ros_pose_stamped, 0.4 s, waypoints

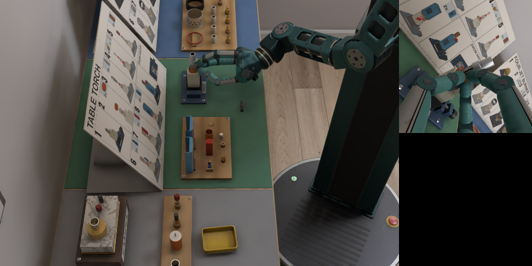R 156 -455 102, 48 -88 -6, -75 -44 50, 4, tips 0 -10 152, 9 5 152, -9 5 152. Base. Camera 1082 65 1209, -52 -30 -80, -48 88 -1
pose: {position: {x: 0.1558, y: -0.4546, z: 0.1020}, orientation: {x: 0.699, y: -0.197, z: 0.481, w: 0.491}}
gripper: {position: 0.0037}
thumb: {thumb_x: 0.0000, thumb_y: -0.0097, thumb_z: 0.1518}
index: {index_x: 0.0094, index_y: 0.0054, index_z: 0.1519}
middle: {middle_x: -0.0086, middle_y: 0.0050, middle_z: 0.1521}
base: {forward: 0.0000, left: 0.0000, turn_left: 0.000}

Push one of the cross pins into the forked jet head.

pose: {position: {x: 0.1558, y: -0.4548, z: 0.1020}, orientation: {x: 0.699, y: -0.197, z: 0.480, w: 0.491}}
gripper: {position: 0.0093}
thumb: {thumb_x: 0.0000, thumb_y: -0.0123, thumb_z: 0.1520}
index: {index_x: 0.0124, index_y: 0.0070, index_z: 0.1522}
middle: {middle_x: -0.0112, middle_y: 0.0063, middle_z: 0.1523}
base: {forward: 0.0002, left: 0.0000, turn_left: 0.000}
